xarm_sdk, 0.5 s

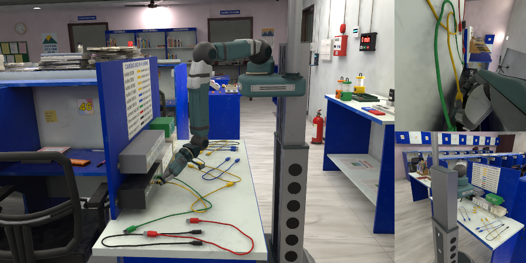R 479 394 43, 75 5 -66, 5 99 13, 3, tips 18 34 106, 18 59 109, 6 45 63. Base. Camera 236 1567 546, 8 -97 -24, -100 -7 -3
arm.set_servo_cartesian([479.2, 394.0, 43.3, 169.1, 48.1, 169.0])
arm.set_gripper_position(30)
arm.move_thumb(17.8, 33.5, 106.1)
arm.move_index(18.1, 59.1, 108.5)
arm.move_middle(6.5, 44.7, 62.8)
base.move(0.0, 0.0, 0.0)

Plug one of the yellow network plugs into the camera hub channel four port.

arm.set_servo_cartesian([481.7, 394.8, 44.3, 179.4, 48.8, 179.8])
arm.set_gripper_position(0)
arm.move_thumb(19.9, 49.6, 97.7)
arm.move_index(22.1, 41.9, 97.5)
arm.move_middle(6.5, 44.7, 62.9)
